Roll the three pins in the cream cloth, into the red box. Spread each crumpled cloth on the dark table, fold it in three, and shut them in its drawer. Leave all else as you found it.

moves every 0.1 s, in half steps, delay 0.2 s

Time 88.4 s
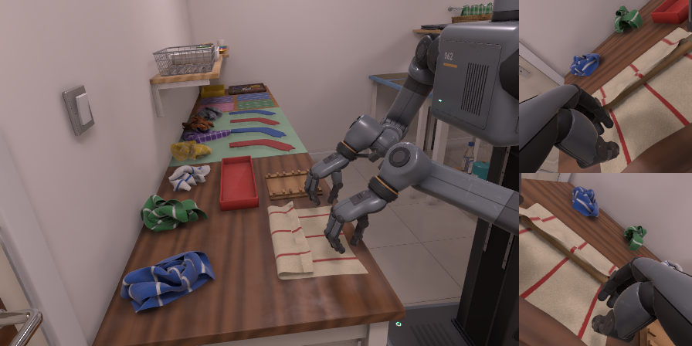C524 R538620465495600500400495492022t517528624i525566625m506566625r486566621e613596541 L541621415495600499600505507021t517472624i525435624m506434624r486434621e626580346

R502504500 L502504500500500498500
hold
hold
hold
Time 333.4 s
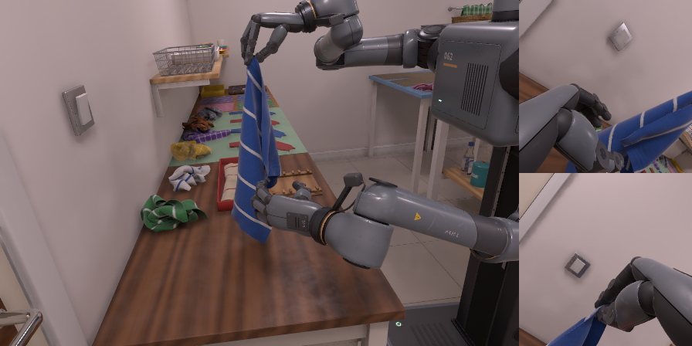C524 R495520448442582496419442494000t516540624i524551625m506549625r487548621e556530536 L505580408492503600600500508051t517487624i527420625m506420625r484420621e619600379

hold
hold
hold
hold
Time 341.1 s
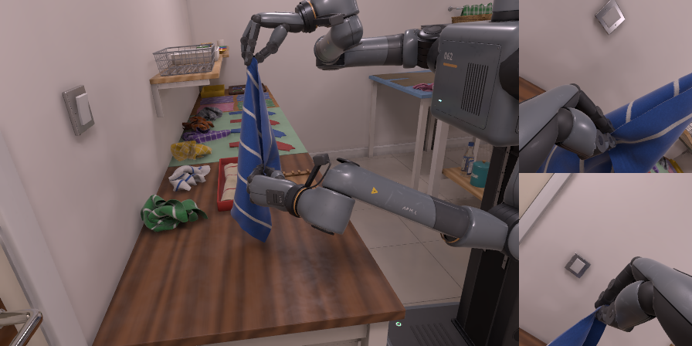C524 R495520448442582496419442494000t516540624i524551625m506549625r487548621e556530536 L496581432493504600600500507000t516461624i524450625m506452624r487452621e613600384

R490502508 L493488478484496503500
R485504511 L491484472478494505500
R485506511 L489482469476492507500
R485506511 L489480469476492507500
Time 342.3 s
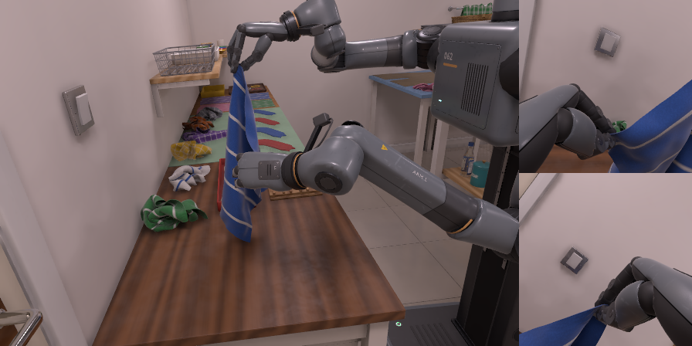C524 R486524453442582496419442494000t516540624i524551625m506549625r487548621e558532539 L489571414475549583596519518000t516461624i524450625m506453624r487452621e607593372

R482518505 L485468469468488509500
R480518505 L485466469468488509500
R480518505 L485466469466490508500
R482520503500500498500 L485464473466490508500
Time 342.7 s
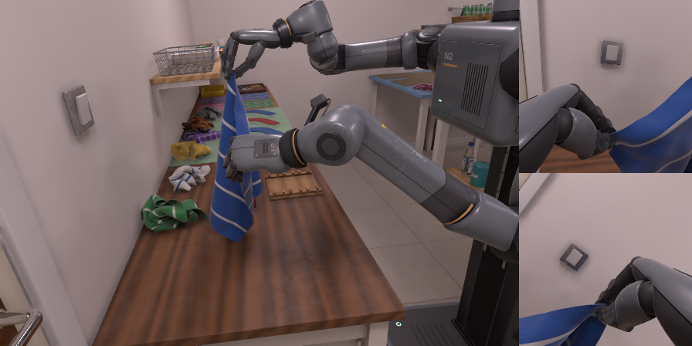C524 R482527455442582496419442494000t516540624i524551625m506549625r487548621e558534540 L486565407466565569594529519000t516460624i524450625m506453624r487452621e602588367

R482522501 L485466475466490508500
R482520499 L483466477468490509500
R482520499e498502496 L485468479468490509500
R482520497e498502496 L485466481470490509500
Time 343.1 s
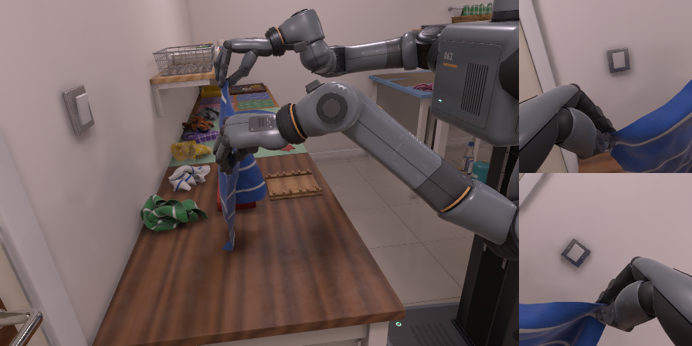C524 R478532455443582496418443494000t516540624i524551625m506549625r487548621e558536539 L482557400456578544590540517000t516460624i524450625m506453624r487452621e597583363

R484520497e498508494 L487468483470490509500
R486522495e498508494 L487468483472490507500
R486520495 L487470485472492507500
R486518495 L487472485474492507500
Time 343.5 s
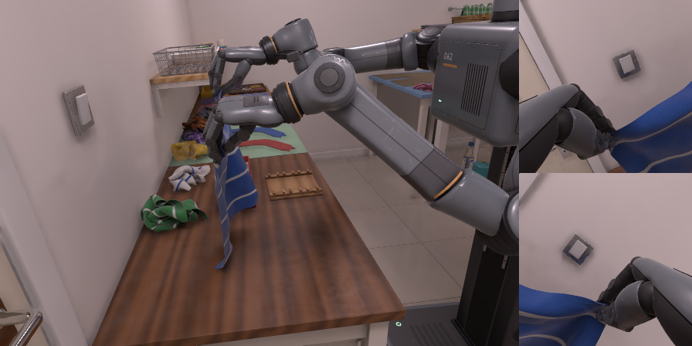C524 R474536455443582496418443494000t516540624i524551625m506549625r487548621e558537538 L479551395450583525586548514000t516460624i524450625m506453624r487452621e592578361

R486518493 L489474487476492507500
R488518493 L490474492478494505500
R490514494 L490478492482494505500
R494508498 L494486496490496504500
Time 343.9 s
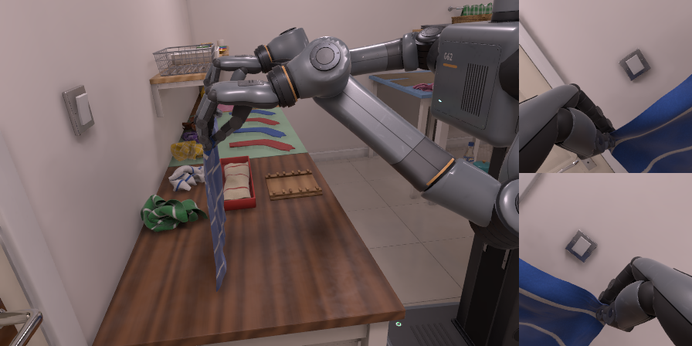C524 R471540454443582496418443494000t516540624i524551625m506549625r487548621e557539537 L476545391445583505583555509000t516460624i524450625m506453624r487452621e588573359

hold
hold
hold
hold
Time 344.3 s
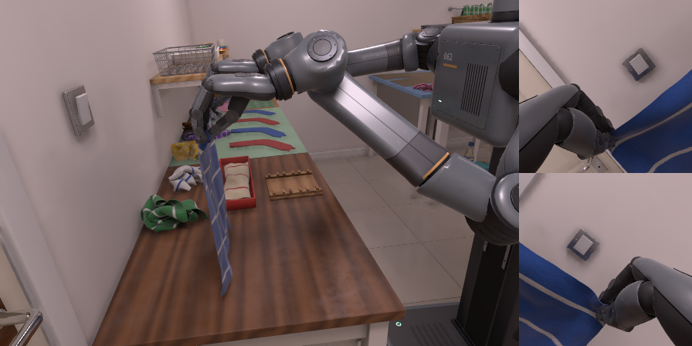C524 R469543453443582496418443494000t516540624i524551625m506549625r487548621e557540536 L474542390443582496582557506000t516460624i524450625m506453624r487452621e586570359

L500500500
hold
hold
hold
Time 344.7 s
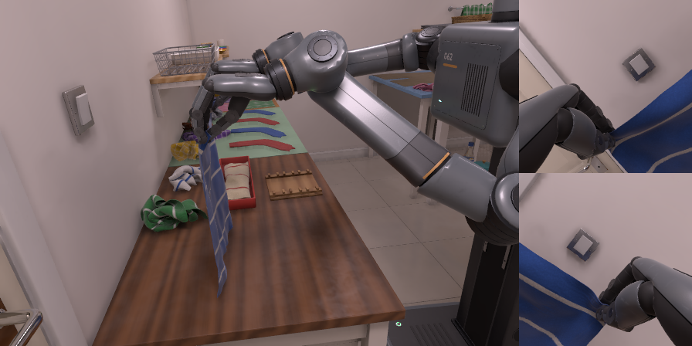C524 R469542453443582496418443494000t516540624i524551625m506549625r487548621e557540536 L474542390443582496582557507000t516460624i524450625m506453624r487452621e586570359

hold
hold
hold
hold
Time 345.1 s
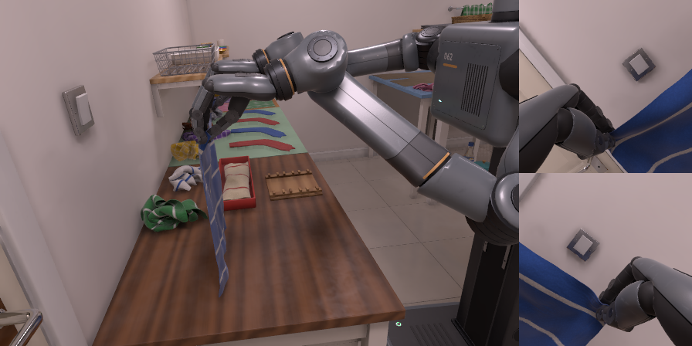C524 R470542453443582496418443494000t516540624i524551625m506549625r487548621e557540536 L474542390443582496582557507000t516460624i524450625m506453624r487452621e586570359

hold
hold
hold
hold
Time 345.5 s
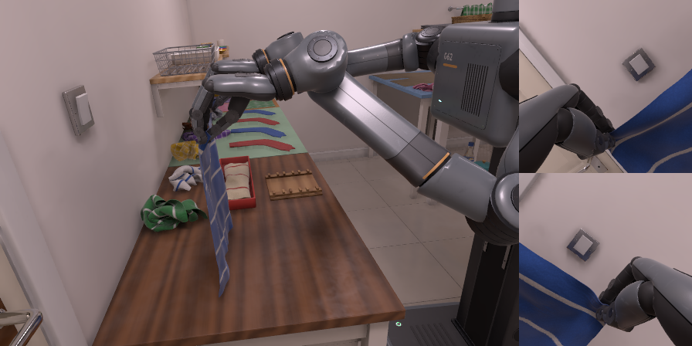C524 R469542453443582496418443494000t516540624i524551625m506549625r487548621e557540536 L474542390443582496582557507000t516460624i524450625m506453624r487452621e586570359

R474496499 L474498497
R450494496 L450494496498500500500
R442496495 L440496495
R446498498502500500500 L446498496
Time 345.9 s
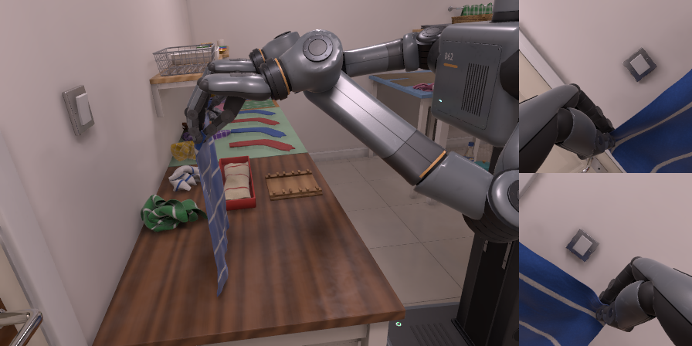C524 R468542453443582496418443494000t516540624i524551625m506549625r487548621e557539535 L472542390443582496582557507000t516460624i524450625m506453624r487452621e585570360

R456496498e491486476 L458498496
R470496499500500502500 L470496497
R486500499 L484502497
R498512500 L498510500
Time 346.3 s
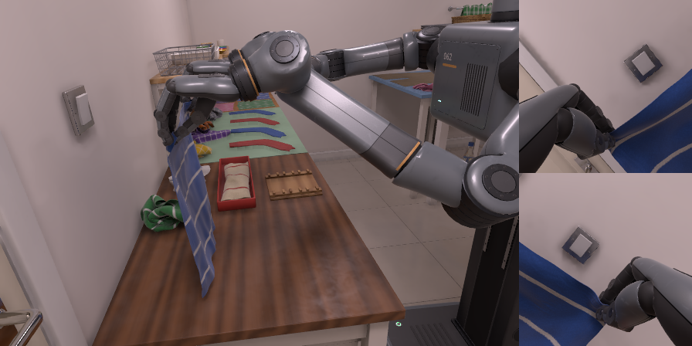C524 R455541452443582496418443494000t516540624i524551625m506549625r487548621e554537528 L460542389443582495582557506000t516460624i524450625m506453624r487452621e578565363

R514530501 L514528501
R528546503 L528544503
R538550504 L536552504
R540550504e513526525 L540550504500502500500
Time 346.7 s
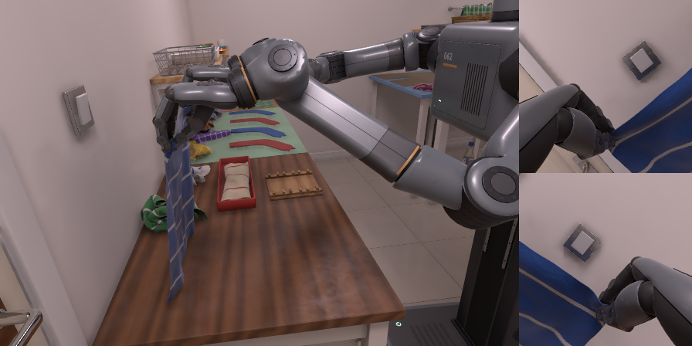C524 R456546452443582496418443494000t516540624i524551625m506549625r487548621e555539528 L460546389443582495582557506000t516460624i524450625m506453624r487452621e579566364

R540548504e513522525 L540548504
R542544502 L540546502
R544544502 L544544502
R546542502 L546542504
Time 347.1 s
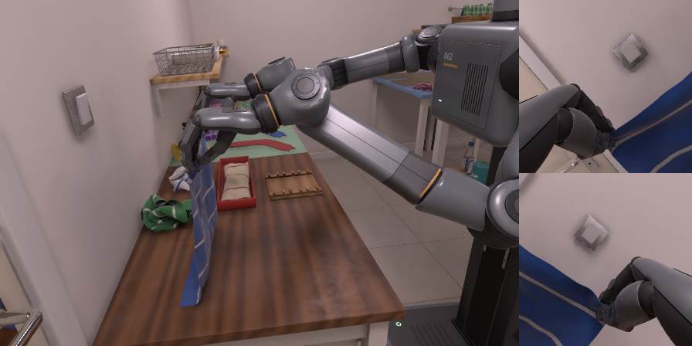C524 R463555453442582496419442494000t516540624i524551625m506549625r487548621e557545533 L468555390443582496582557505000t516460624i524450625m506453624r487452621e588574362

R548542504500500498500 L548542504500500498500
R550542504e515518521 L550542504
R550542504 L550542504500500498500
R550544502500500498500 L550544504e552520490
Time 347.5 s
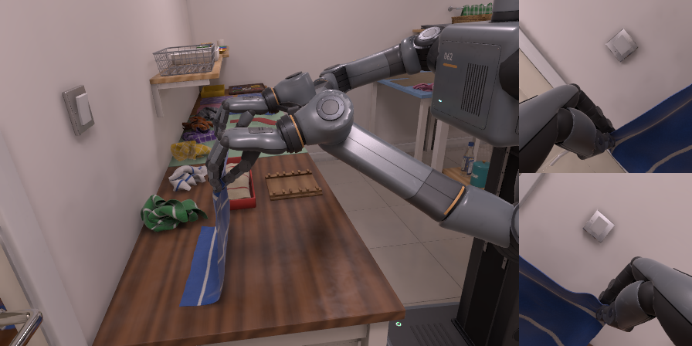C524 R474566453443582496418443494000t516540624i524551625m506549625r487548621e561551538 L479566390443582496582557506000t516460624i524450625m506453624r487452621e598581360

R550544504 L550544504500500498500
R548546504500500498500 L548546502
R548546504 L548546504500500498500
R548546502500500498500 L548546504
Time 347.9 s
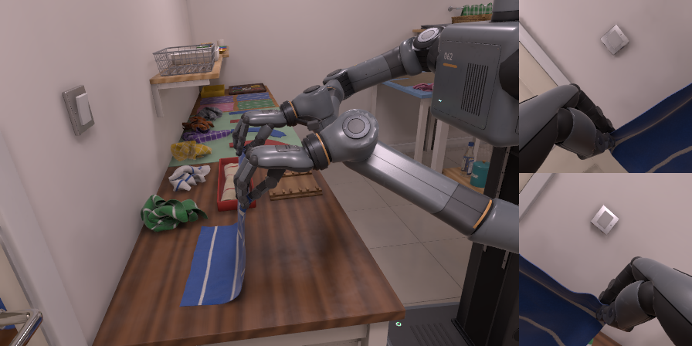C524 R485575454444583496418444494000t516540624i524551625m506549625r487548621e565555542 L490575391444583496583556506000t516460624i524450625m506453624r487452621e609586358

R548546502e516518511 L548546504500500498500
R548546502502500498500 L548548504
R548546504 L546546504500500498500
R548546504500500498500 L546546504
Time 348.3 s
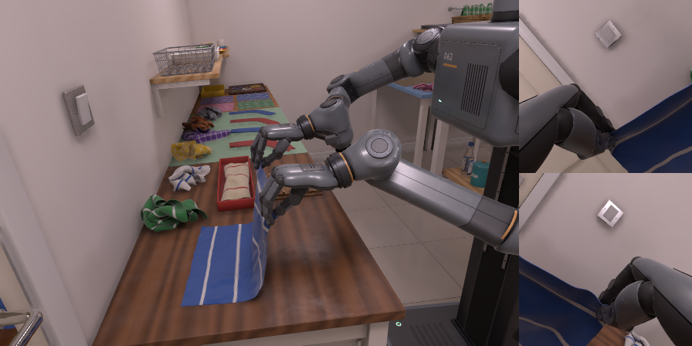C524 R496585455444583496417444494000t516540624i524551625m506549625r487548621e569561545 L500586392445583496583555506000t516460624i524450625m506453624r487452621e622591359

R548544504 L546544504500500498500
R548546504500500496500e518518507 L548546504
R546544504e518516507 L546544504500500498500
R546542502e518518505 L546542502500500496500
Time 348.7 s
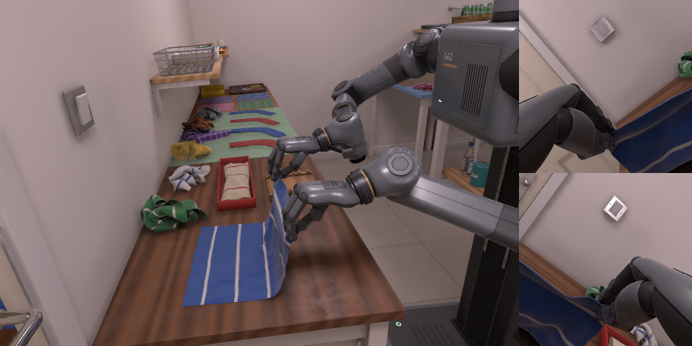C524 R506596456446584496416445494000t516540624i524551625m506549625r487548621e573566547 L510596392446584496584554506000t516460624i524450625m506453624r487452621e635593361

R546542502500500498500e518518505 L544542502
R544542502500500496500 L544542504
R542540504 L542540504500500498500
R542540504500500496500 L542540504500500496500
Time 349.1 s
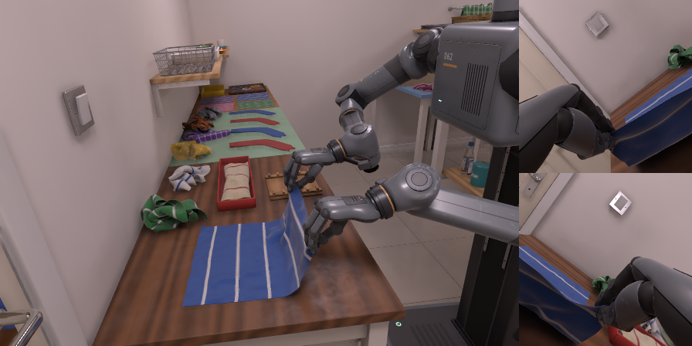C524 R515604456447585497416447494000t516540624i524551625m506549625r487548621e577570549 L519604393447585496585553506000t516460624i524450625m506453624r487452621e647594364

R542540504 L540538504
R540538502 L540536502500500498500
R540536504500500498500e514512501 L540536502500500496500
R540530504 L538532502
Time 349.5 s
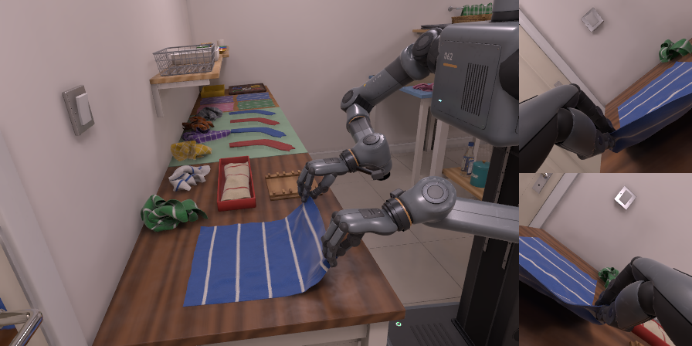C524 R525614457449586496414449494000t516540624i524551625m506549625r487548621e582574549 L529614394449586496586551506000t516460624i524450625m506453624r487452621e658593368

R538528502500500498500 L538530504e541488518
R538526502 L538528504
R538524502 L536524502
R538522504 L536520502
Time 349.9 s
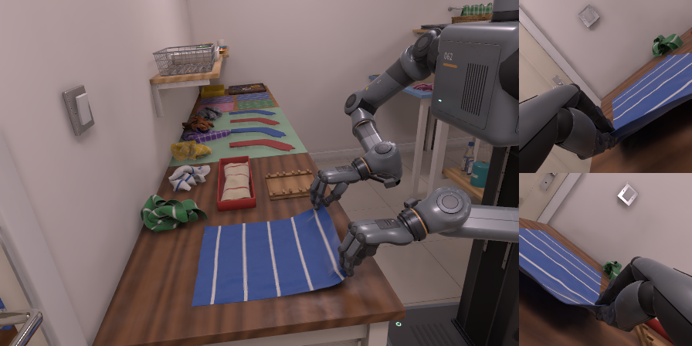C524 R532620458450586496414449494000t516540624i524551625m506549625r487548621e585577550 L537620394450587496586550506000t516460624i524450625m506453624r487452621e668591373

R534518504 L534518502
R530514501e508506500 L530516501
R520510501 L518510501
hold
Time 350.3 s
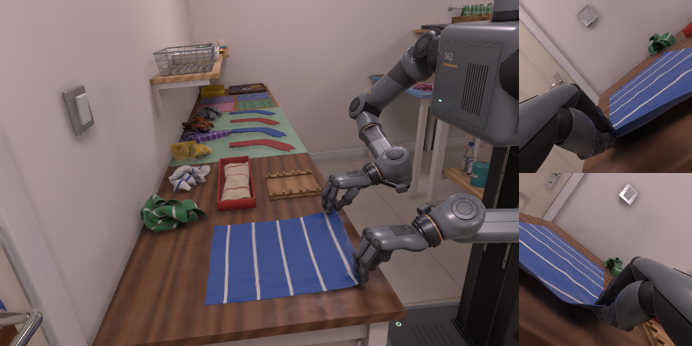C524 R541625458450586497414450494000t516540624i524551625m506549625r487548621e589580550 L546625395450587496586550506000t516460624i524450625m506453624r487452621e676588379

L500500500
hold
hold
hold
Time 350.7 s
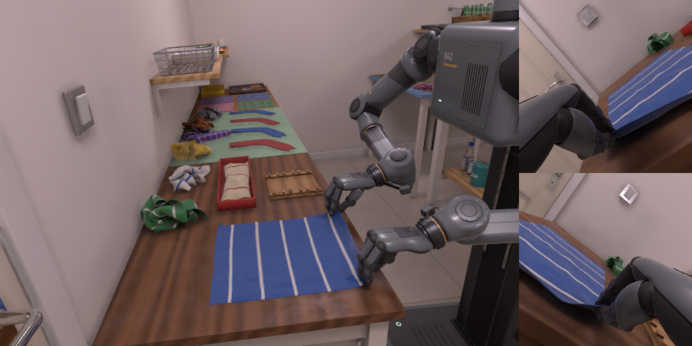C524 R543626458450586496414450494000t516540624i524551625m506549625r487548621e590580550 L547626395450587496586550506000t516460623i524450625m506453624r487452621e679587381

hold
R504496500500500498500t504525489i499484493m500492496r500501500 L506496502t504475489i499516493m500506497r500499500
R508494500t503513494i500495497m500501498r499508501 L512494503502500500500t503487494i500505497m500497499r499492501
R514494501500500498500t501493499i501511501m500510499r498518501 L518492503t501507499i501487501m500486500r498480502
R520494501500500496500t501482500i502518500m500521500r498521500 L520492501500500498500t501518500i502480500m500474502r498481500
